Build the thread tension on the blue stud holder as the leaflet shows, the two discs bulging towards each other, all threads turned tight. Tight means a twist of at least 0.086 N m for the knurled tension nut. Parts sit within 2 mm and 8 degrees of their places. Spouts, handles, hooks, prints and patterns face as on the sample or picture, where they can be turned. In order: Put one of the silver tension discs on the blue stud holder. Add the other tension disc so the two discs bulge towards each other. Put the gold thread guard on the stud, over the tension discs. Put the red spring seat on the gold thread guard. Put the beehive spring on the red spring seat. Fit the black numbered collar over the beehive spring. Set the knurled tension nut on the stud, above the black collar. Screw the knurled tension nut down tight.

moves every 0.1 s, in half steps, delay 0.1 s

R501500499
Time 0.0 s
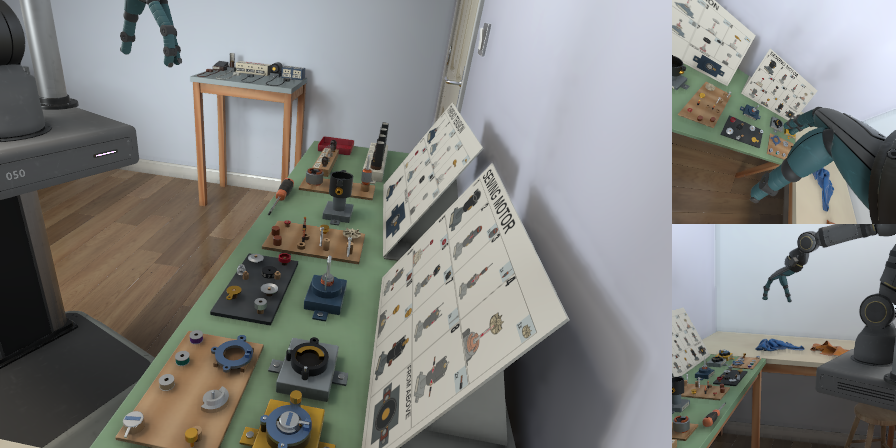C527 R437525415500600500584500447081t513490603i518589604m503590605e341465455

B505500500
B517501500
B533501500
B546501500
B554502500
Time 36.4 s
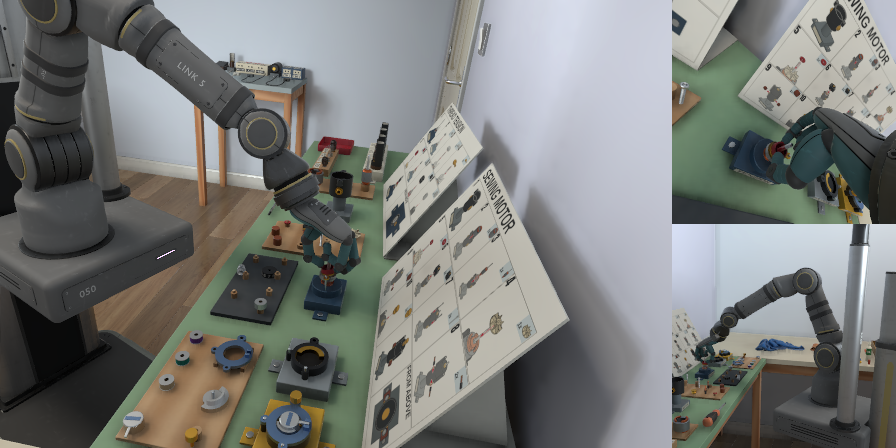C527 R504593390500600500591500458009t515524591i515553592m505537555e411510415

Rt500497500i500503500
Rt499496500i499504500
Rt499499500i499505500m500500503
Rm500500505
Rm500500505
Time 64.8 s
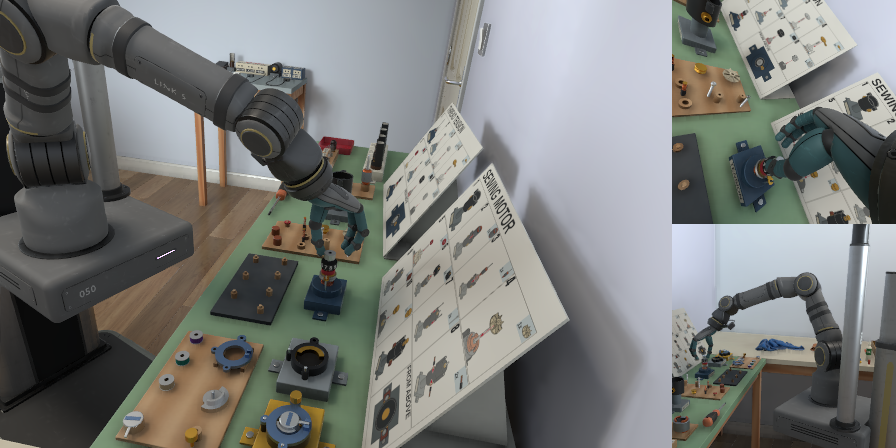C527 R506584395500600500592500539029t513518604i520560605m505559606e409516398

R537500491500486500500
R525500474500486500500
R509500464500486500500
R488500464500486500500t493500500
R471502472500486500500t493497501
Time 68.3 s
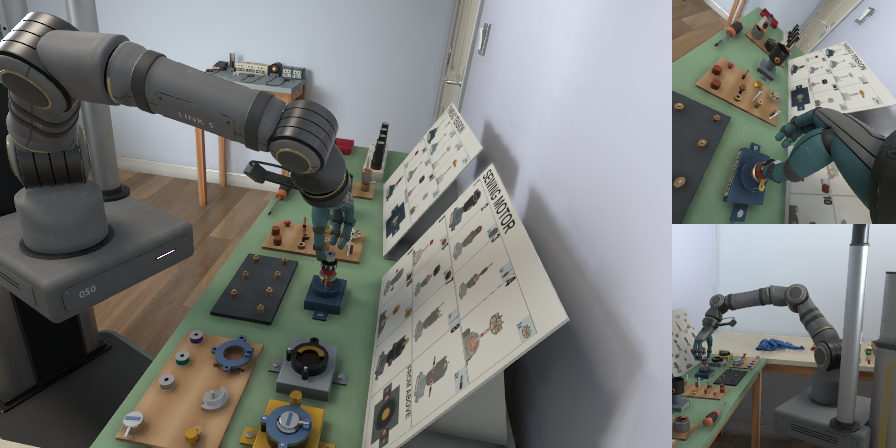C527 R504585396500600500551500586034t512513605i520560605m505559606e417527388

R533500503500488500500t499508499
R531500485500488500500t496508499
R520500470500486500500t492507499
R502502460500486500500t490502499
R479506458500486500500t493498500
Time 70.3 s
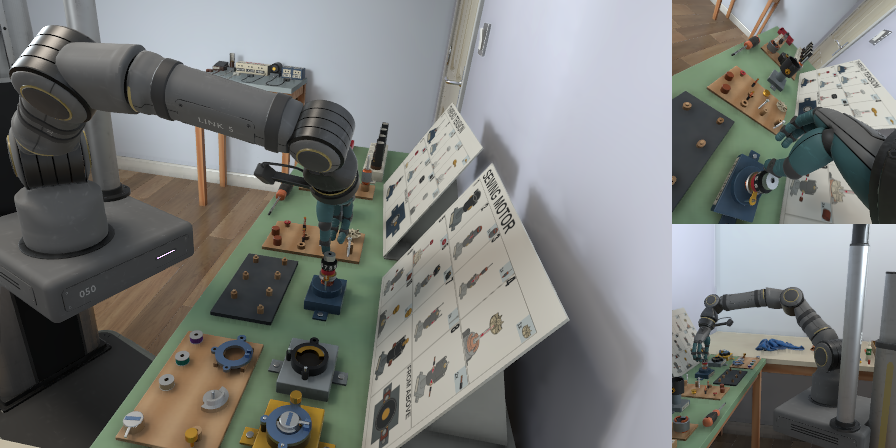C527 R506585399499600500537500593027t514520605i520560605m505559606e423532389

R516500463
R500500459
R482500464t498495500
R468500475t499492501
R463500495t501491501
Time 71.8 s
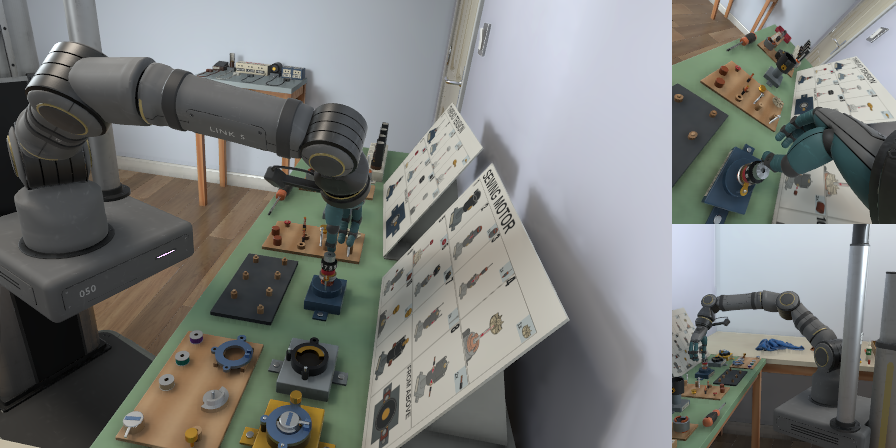C527 R508585396500600500538500593021t519526603i520560605m505559606e425534388

R470502474t490492502
R463502490t493487503
R465502508t499485503
R477502525t504485503
R492504534t509490502
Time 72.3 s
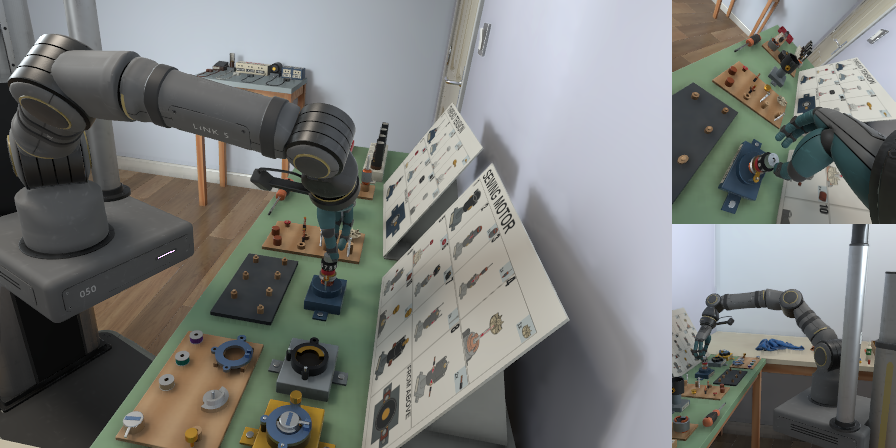C527 R504584394500600499537500593032t501515604i520560605m505559606e421531387

R512504531t512497502
R527502521t511504501
R535502503t508510500
R534502488t503514500
R522502474t498517499
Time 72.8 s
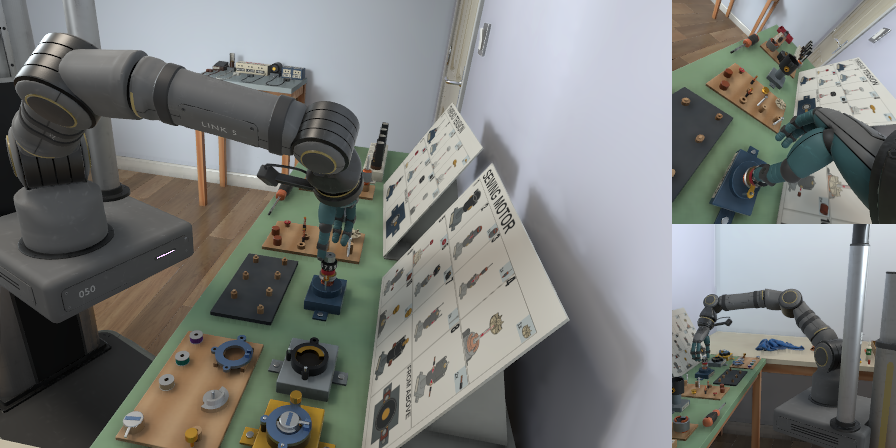C527 R507585397499600500538501593043t524505605i520560605m505559606e424533388

R505502466t495519499
R486504465t491520498
R471508470t490520498
R473508479t491517497
R481506488t491513497
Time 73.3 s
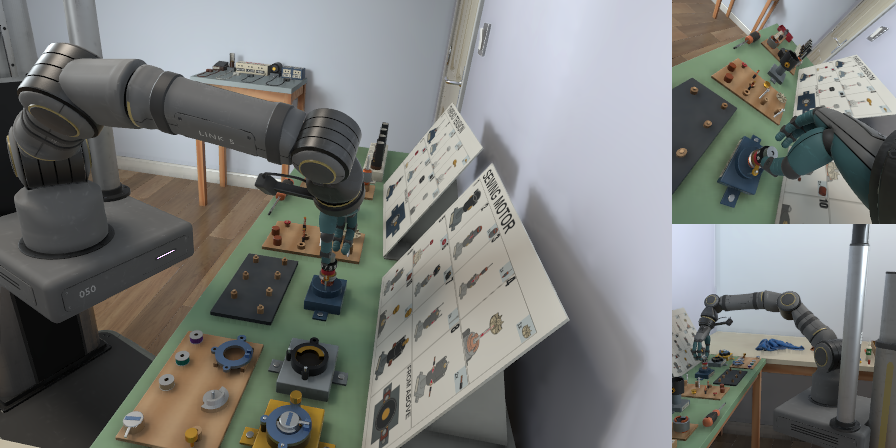C527 R505586391500600500538500593026t517521604i520560605m505559606e424535387

Rt493508498
Rt495504499
Rt497501499
Rt498499500
R500496500t500498500
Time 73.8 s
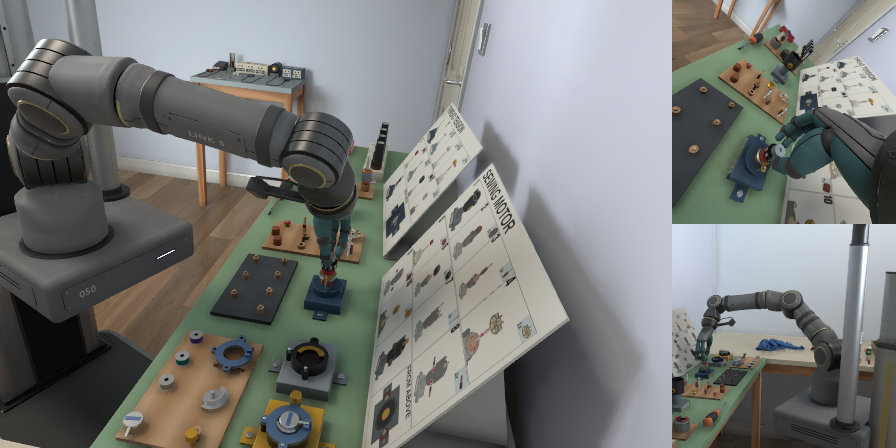C527 R504586390500600500537500593020t509527603i520560605m505559606e422534386

R499484499t501497501
R499472499t501496501
Rt503495502
R501492499t503495501
R501510499
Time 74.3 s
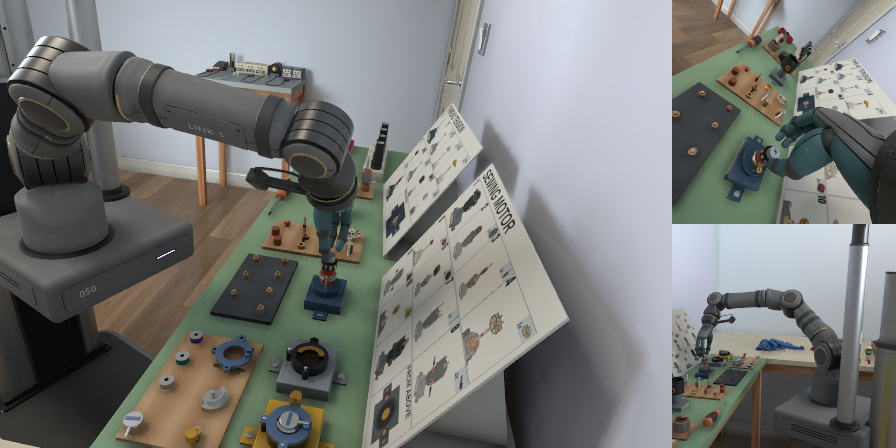C527 R504583390500600500537500593026t512521604i520560605m505559606e422533386

R501520499
R500518500
R499512499
R499506499
hold
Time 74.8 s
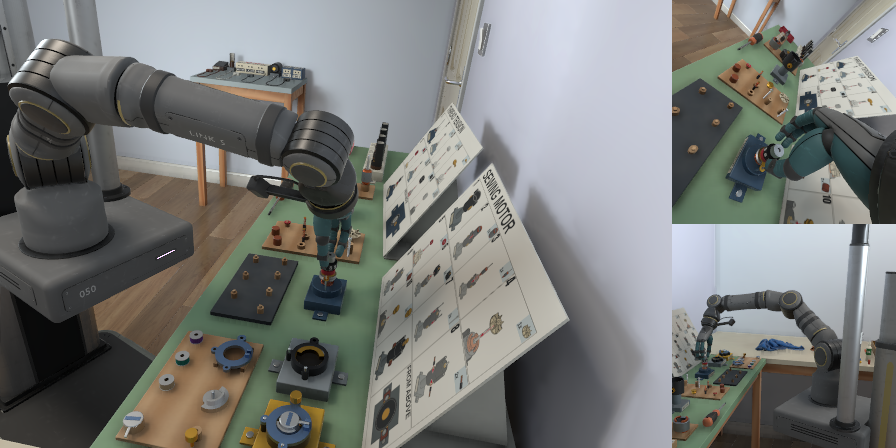C527 R504586390500600500537500593028t513519604i520560605m505559606e422534386

hold
R500500500
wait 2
R489494517
R480490533
R484490548
R500494552
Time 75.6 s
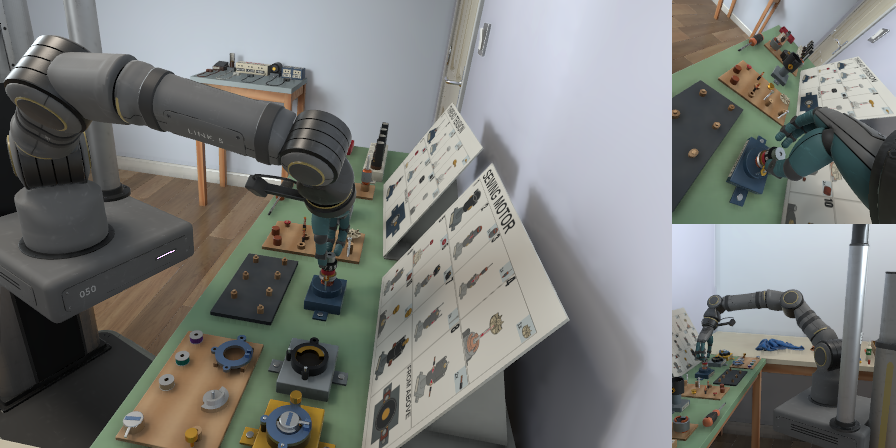C527 R502585393500600500537500593028t513519604i520560605m505559606e419531386

R525498543
R543498527
R550500500
R545500476
R523500458
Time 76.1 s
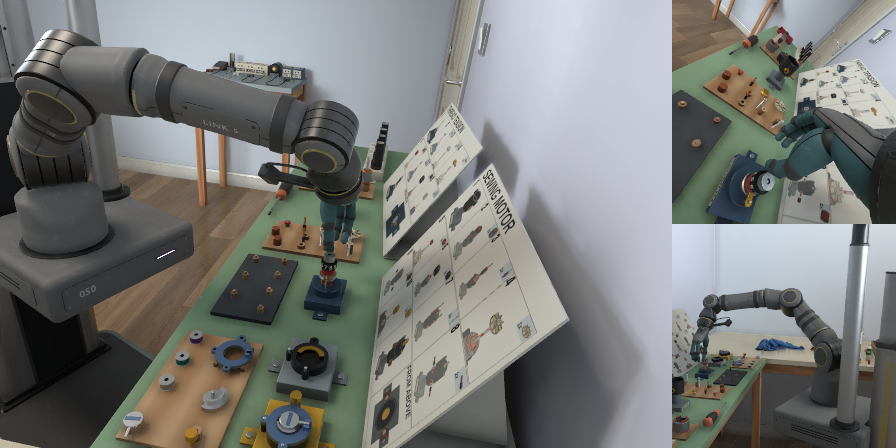C527 R508585399500600500537500593028t513519604i520560605m505559606e426534389

R500500450
R476500464
R460498481
R458498504
R464498521
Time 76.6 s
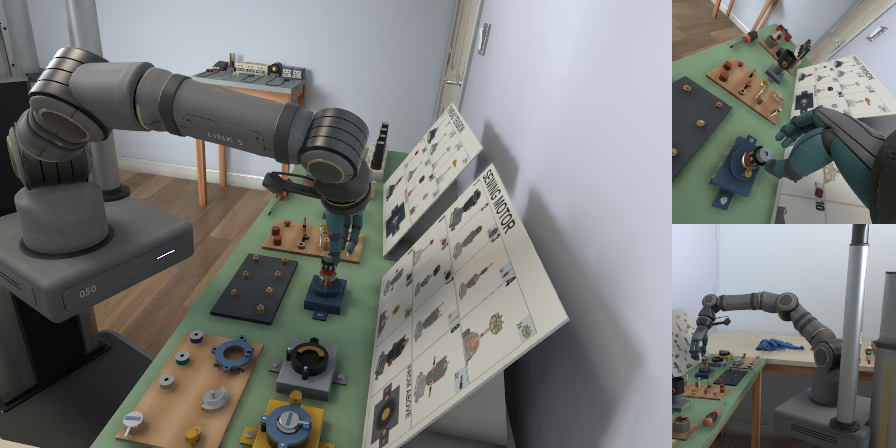C527 R507585392500600500537500593028t512519604i520560605m505559606e425535387

R480498533
R498500537t503503500
R516500529
R530500520t501506500
R535500501
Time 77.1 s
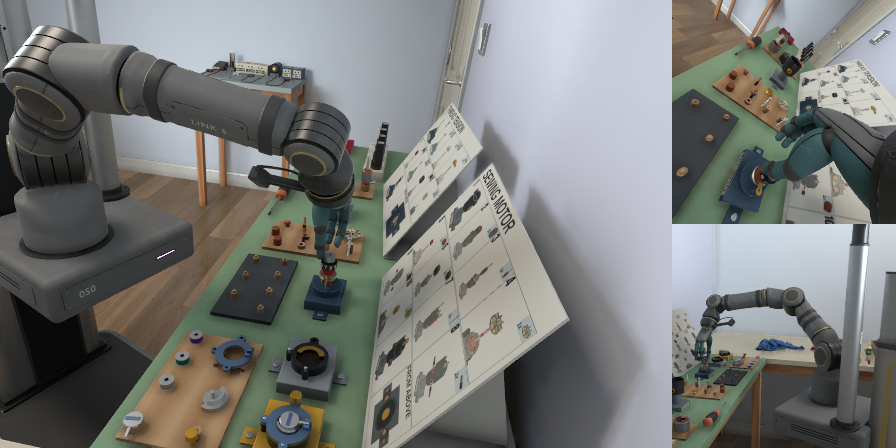C527 R504585398500600500537500593031t516516605i520560605m505559606e422531388

R532500484t496505500
R519500468t494502500
R502500460t494499500
R481504459t495495500
R465508461t496492501
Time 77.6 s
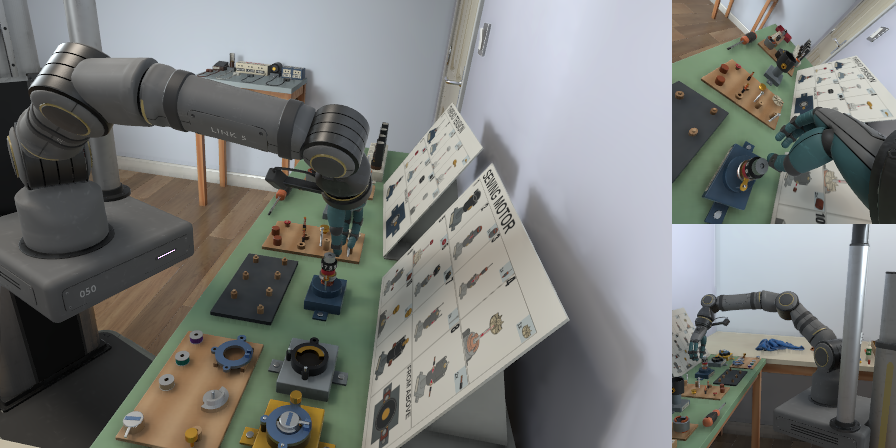C527 R508585395500600500537500593019t512528603i520560605m505559606e425535388

R467508474t499489501
Rt503486502
Rt505491501
R497500497t503498501
Rt502502500
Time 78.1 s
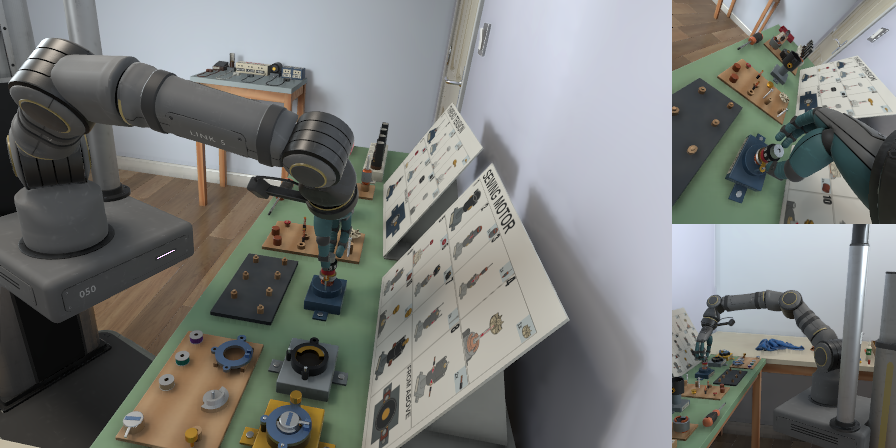C527 R504586391500600500537500593030t511517604i520560605m505559606e422533386

hold
Rt501504500i500497500m500496500
Rt500505500i500494500m500494500
Rt500505500m500494500
Rt500505500i500494500m500494500
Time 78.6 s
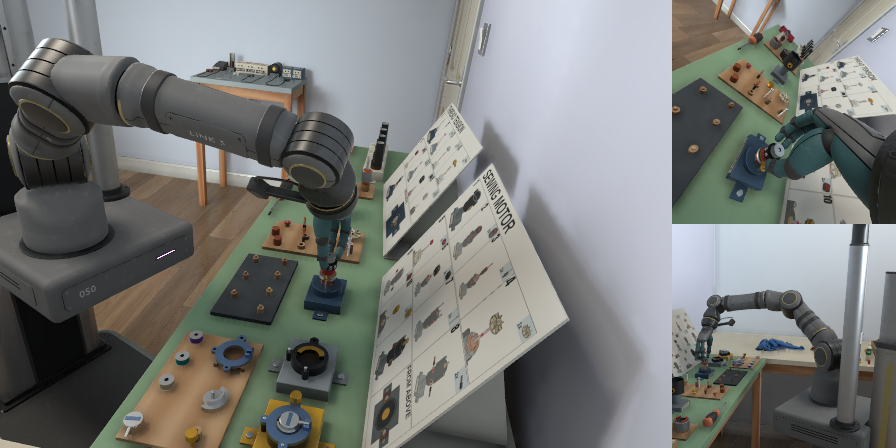C527 R504586390500600500537500593022t513521605i520556606m505555606e422534386

Rt500504500i500494500m500494500
Rt500504500i500494500m500499499
Rt500505500i500494500
Rt500501500i500498500m500497499
Rt501509497i499494497m500492497
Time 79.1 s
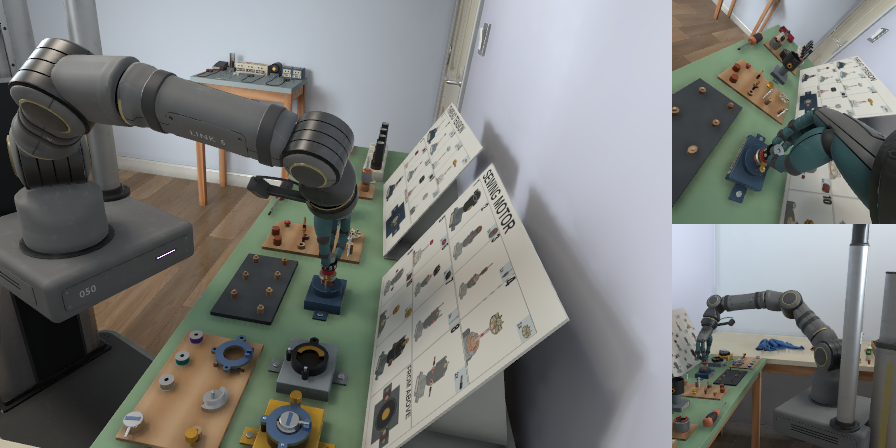C527 R504586391500600500537500593013t513526605i520550606m505553606e422534386

Rt502518493i498490495m499488495
Rt502524490i497487494m499485493
Rt502523490
hold
Rt503522491
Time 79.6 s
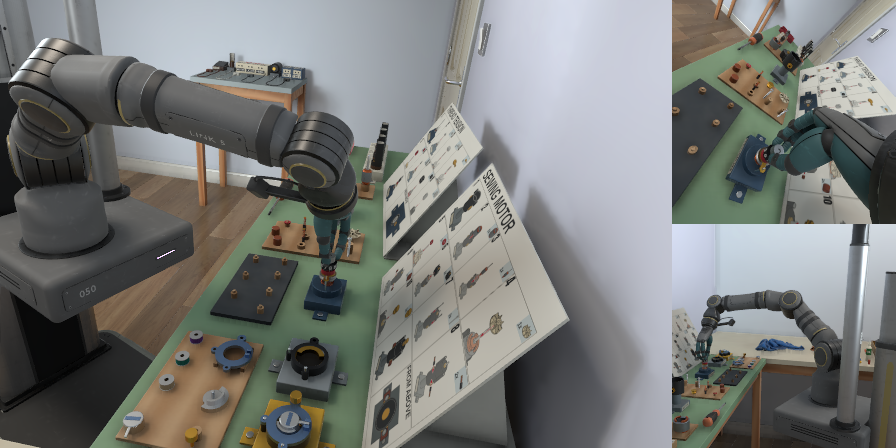C527 R504586391500600500537500593010t513528604i519549605m505552606e422534386

R500500497500508500500
R500500497500546500500
R500500497500590500500
R500500494499626501500
R500502494499646501500
R498502493499654501500
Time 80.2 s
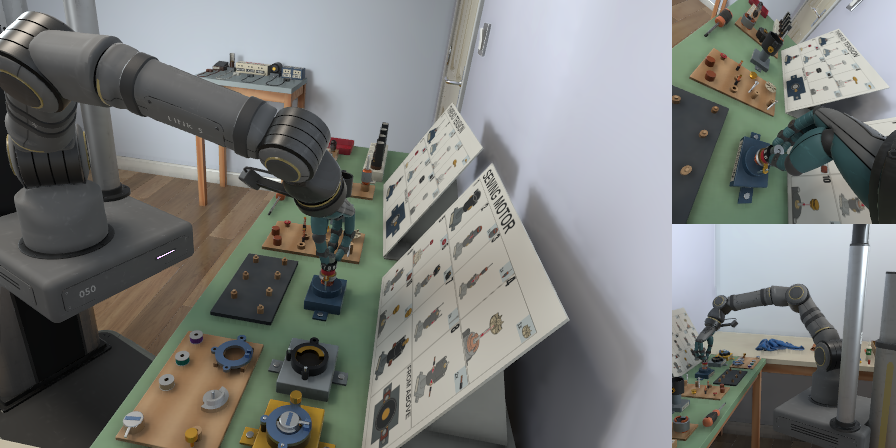C527 R504586391499600500574500568010t511528604i519549605m505552606e412521392

R496504493497654500500
R494504492499644499500
R493502493499632499500
R491502495500622497500
R493502496499618499500
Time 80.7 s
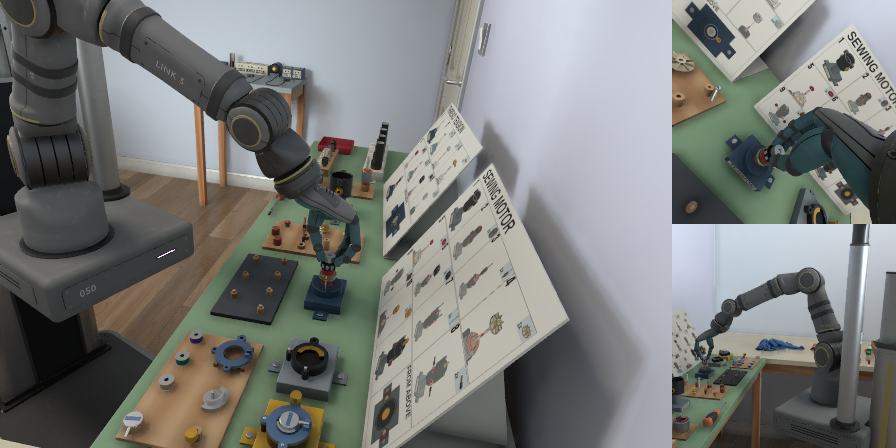C527 R504586391499600500598501478010t510528604i519549605m505552606e409509415

R493502496499616499500
R494500494497594500500
R494500494496562499500t507521491i498487495m499483492
hold
hold
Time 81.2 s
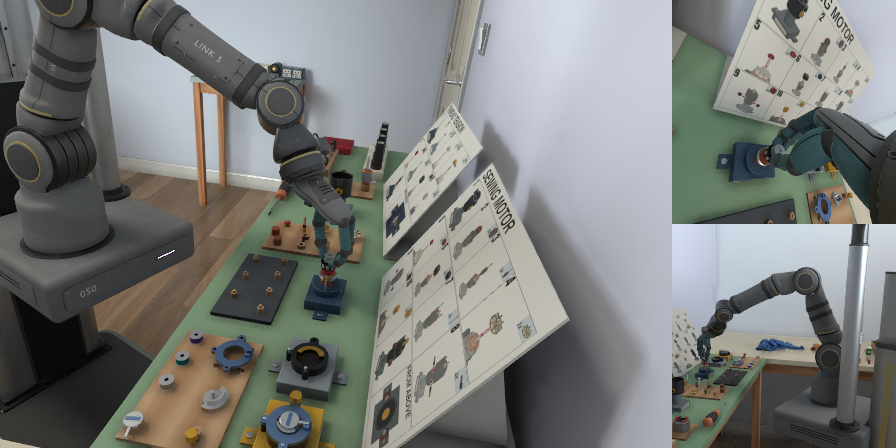C527 R504586391501600501569500427010t510529604i520549605m506553606e412509422

hold
hold
hold
Rt507519492i497488495m499486493
Rt503509497i499495498m499493497
Rt499500500i500501500m500501500
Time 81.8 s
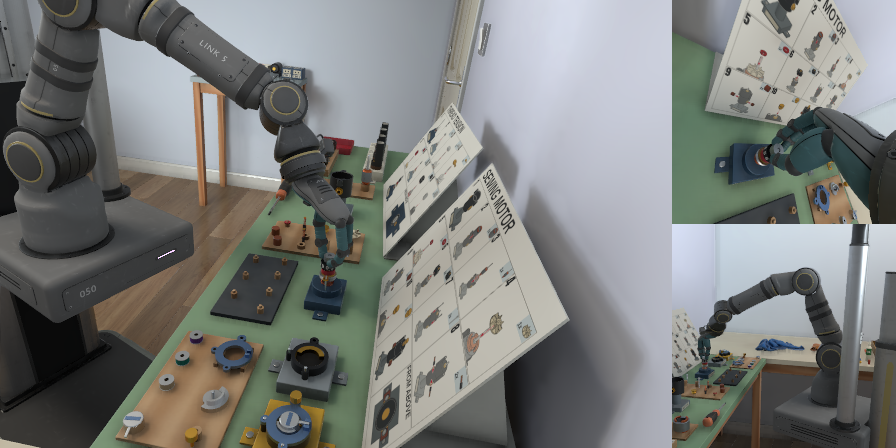C527 R504586391502600500564499423010t511528604i521549605m506552606e412509423

Rt500499500
Rt500498500i499502500m500502500
R497500497500500503500t500498500i499502500m500503500
Rt500496500i500503500m500505500
Rt501492500i500509499m500508499
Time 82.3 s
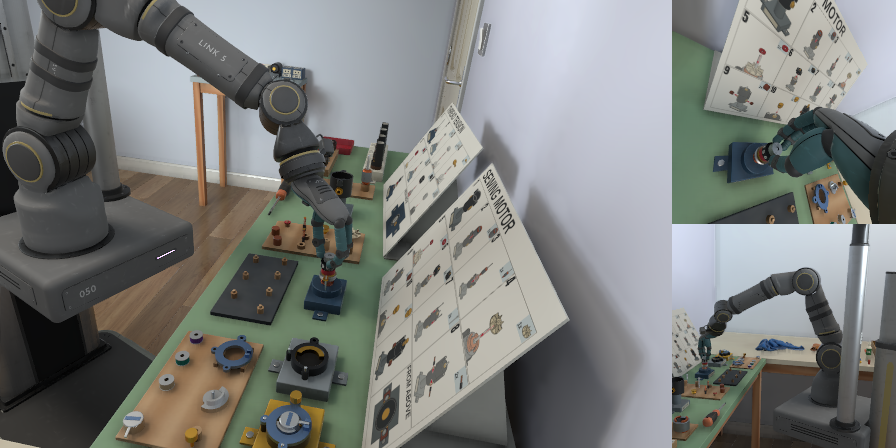C527 R503586390501600500564499423015t511526604i521553606m506555606e412509423

Ri499509499m500506499
Ri499505499m500503499
Rt501498500i499501500
R501502499501474501500
R501502501501440501500
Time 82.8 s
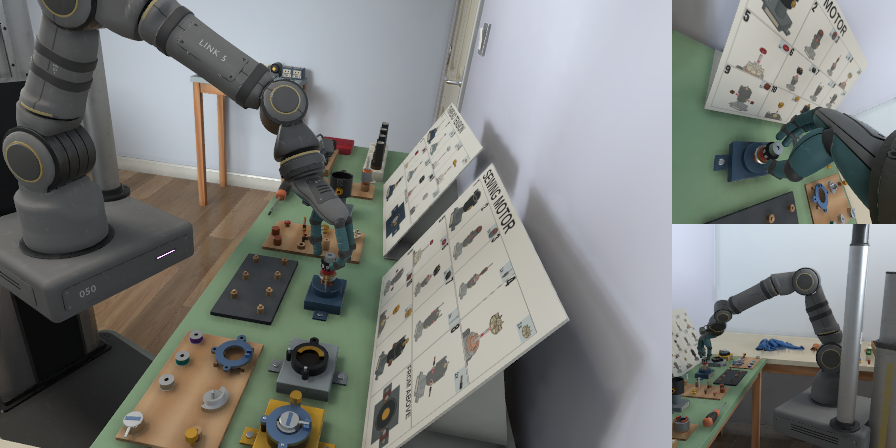C527 R503586391500600500566500425030t512519604i520561605m506561605e412509422

R501502501501410501500
R503498500500396500500
R503498497500392497500
R503496494500386497500e482516411
R503496494501372496500
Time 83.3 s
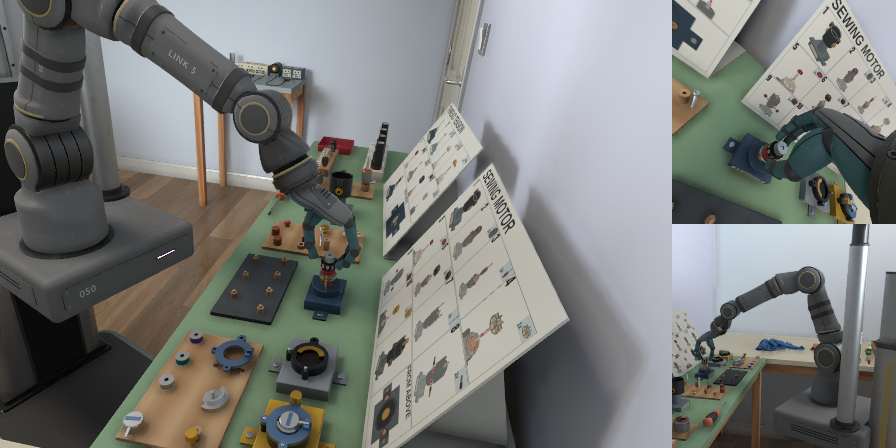C527 R503587391497600500598503480030t512518604i520561605m506561605e409509414

R504492496503358494500
R504488496504350493500
R503488497506346494500
R501492496504346496500
R500498494503362497500
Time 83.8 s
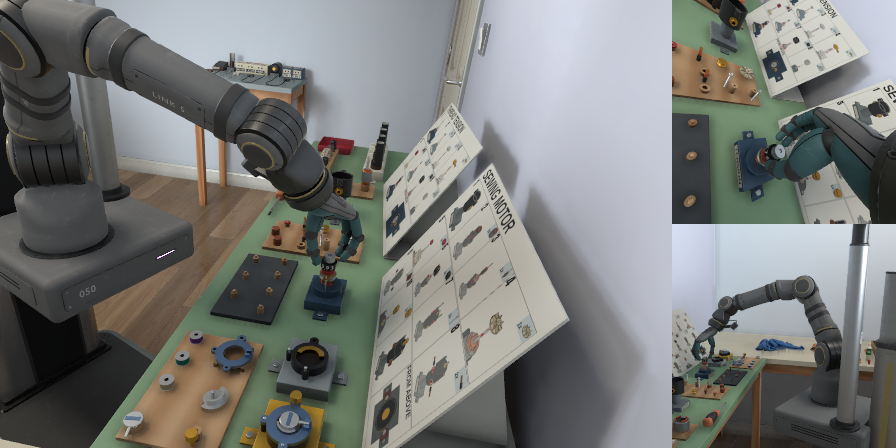C527 R504586391499600499572501569030t512518604i520561605m506561605e413523390

R497502494501404499500
hold
hold
hold
hold
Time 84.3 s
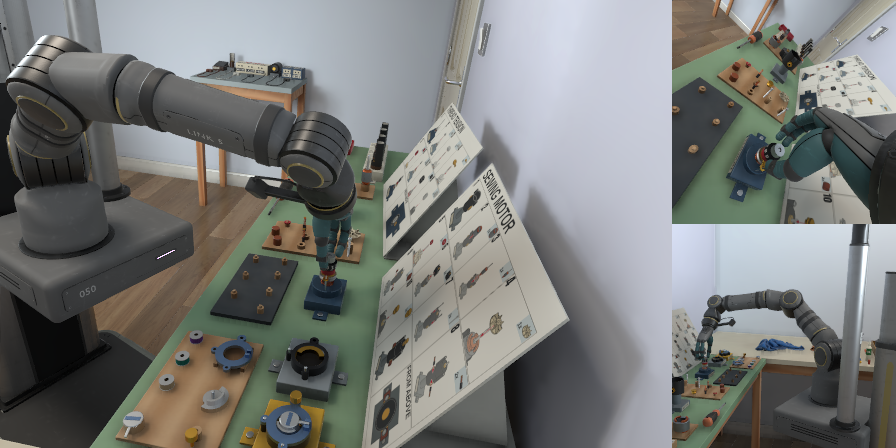C527 R504586390500600500538500593030t512518604i520561605m506561605e422533386

hold
Rt500504500i500497500m500496500
R500498500i500496500
Rt500504500m500495500
Rt500503500i500496500m500495500
Rt500503500i500496500m500495500
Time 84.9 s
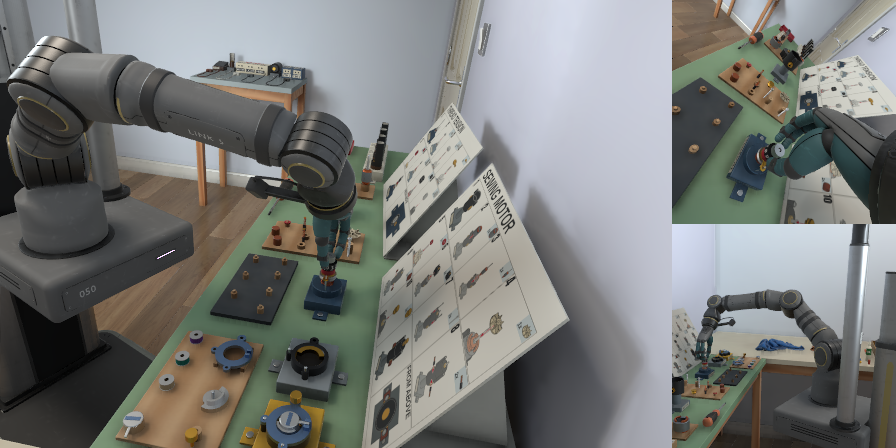C527 R504586390500600499538501593021t513523604i520556605m506555605e422533386

Rt500503500i500496500m500495500
Rt500503500i500496500m499500500
Rt500503500i500496500
Rt500503500i500496500
Rt500503500i500501500
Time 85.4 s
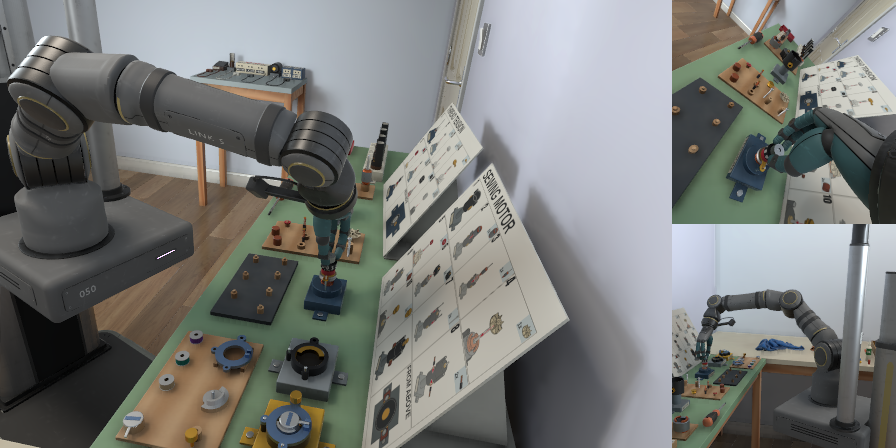C527 R504586390500600499538500593014t513526604i520551605m505554605e422533386

Rt500502500i500499500m500498500
Rt501509497i499495498m500495498
Rt502516494i498490497m500492497
Ri499491497
Rt501515495m500491496
hold
Ri498492497
hold
R501500499500516500500
R501500499500558500500
R501500499500602500500t501516494m500491496
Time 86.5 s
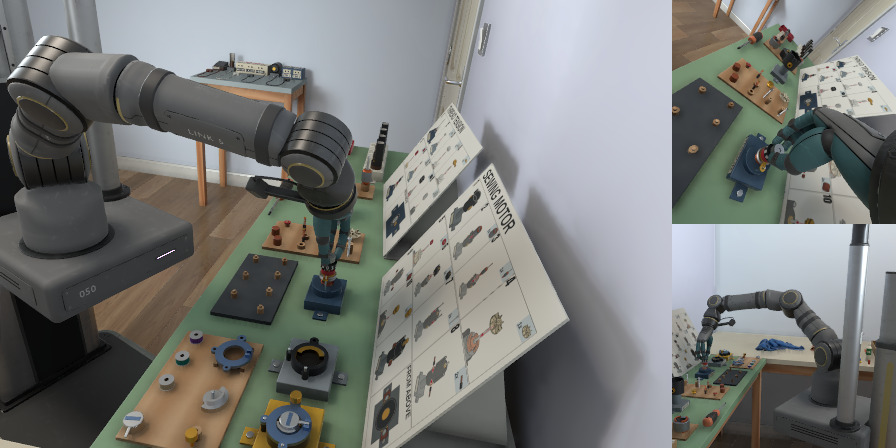C527 R504586390500600500539500592011t513528604i520550605m505553605e421533386

R500500497500634500500t501518493i498491497m499490496
R498500496500648500500t502516494i498492497m499491496
R497502494500652500500
R497502494500650500500t506516495m500492497
R496502493499640499500t509516494
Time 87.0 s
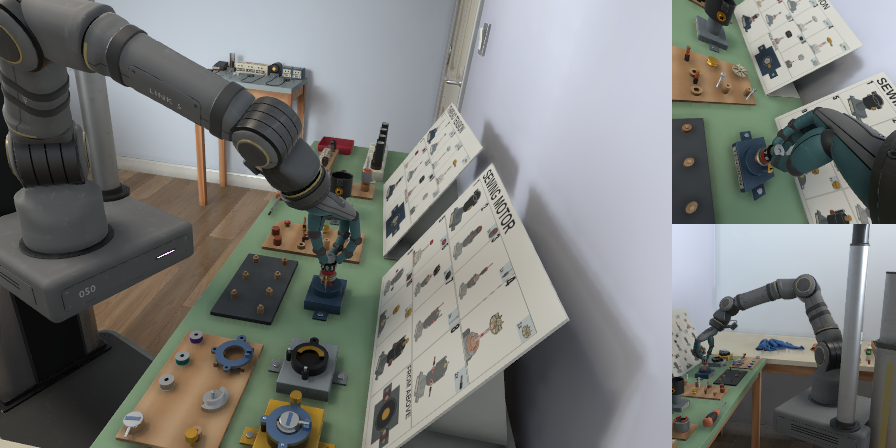C527 R504586391499600500593501537010t508528604i520549605m505552605e409516398

R496500493500628497500t509519493i498492497m500489495
R496498493498598496500t510520492i498490497m500488495
R496498493498562496500t509521491i498489496m499486494
R497500494
Rt509520491
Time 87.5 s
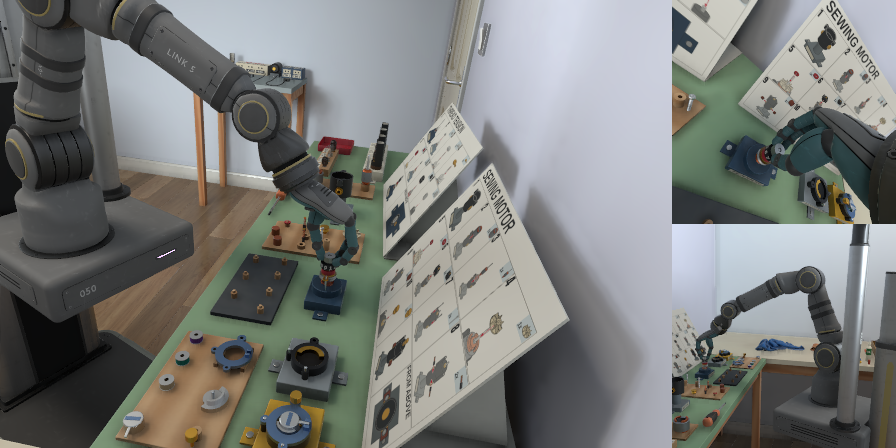C527 R504586391500600501592500461009t510530603i521549605m506554606e409509417

hold
R498500496500502503500t509520492i496488495
hold
hold
Rt509519492m500488494
Rt505509497i498494498m500494497
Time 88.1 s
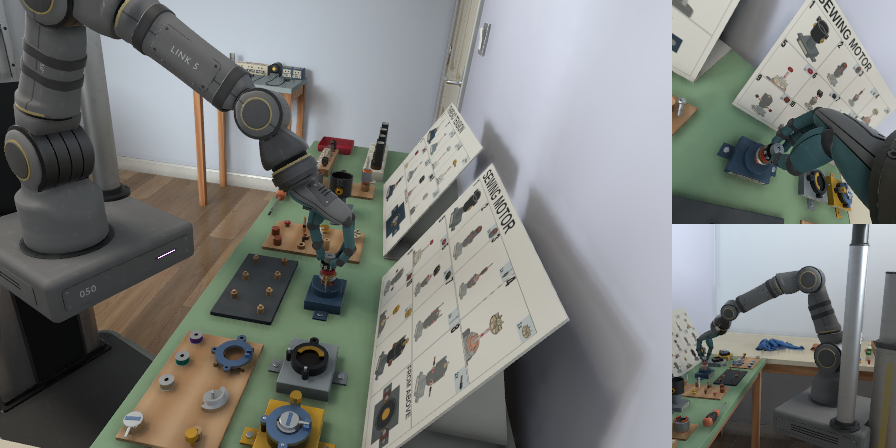C527 R504586391501600500590499456009t510530603i521550605m504552605e409509418

Rt499500500i501500500m500501500
Rt500499500i500501500
Rt500498500i500502500m500502500
Rt501498500i499502500m500503500
Rt501497500i500503500m500504500
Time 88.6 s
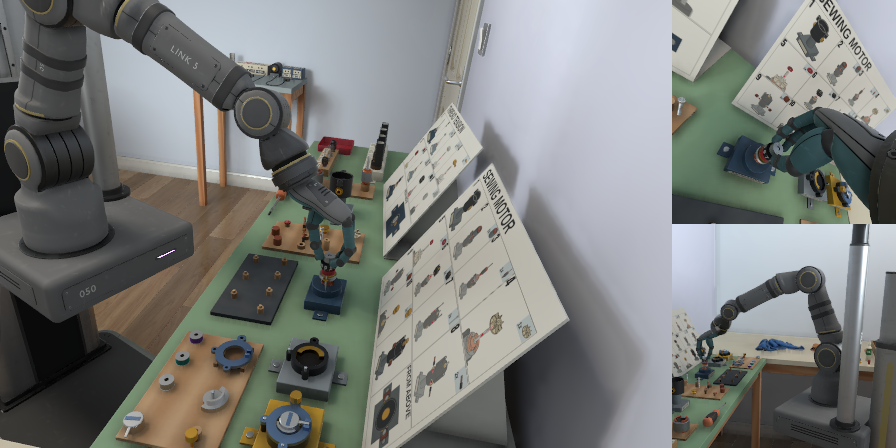C527 R503586390500600500590500456013t510528604i522552605m504554605e409509418

Rt501491500i499510499m500509500
Rt502489501i499513499m501509500
Ri498509500m501506500
Ri499503501
Rt501497500
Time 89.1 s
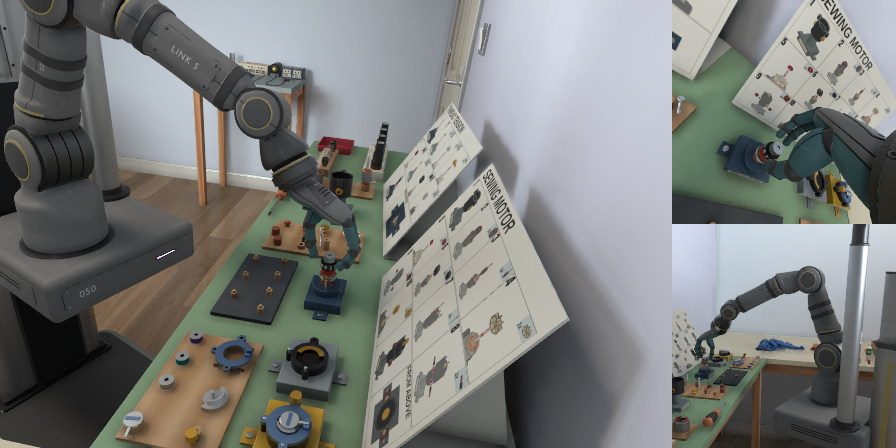C527 R503586390500600500590500456035t512516605i520565606m505564605e409509418

Ri500499500
R501490499
R501476499
R494452500500496500500
R485430505500492500500
R461420512500484500500
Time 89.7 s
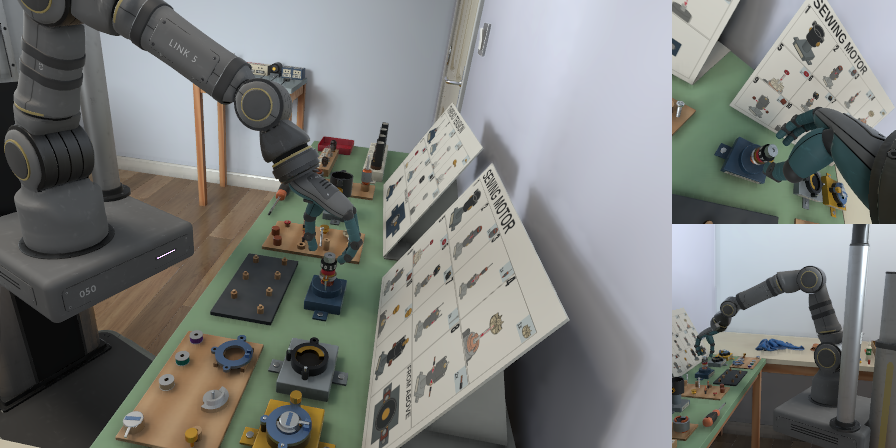C527 R503582390500600500590500457036t512515604i520564605m505564605e408508419

R433422524500474500500
R412432532500468500500
R405442533500462500500
R416456530500462500500
R436468524500462500500
